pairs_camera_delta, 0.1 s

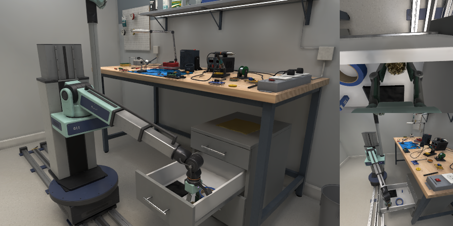R 113 450 1162, 0 96 28, -74 19 -65, 51. Camera 796, 0 -96 -27

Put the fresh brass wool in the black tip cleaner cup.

position x=-2 y=-42 z=-4 rotation rx=+0.0 ry=-0.7 rz=-0.5 grip=-17
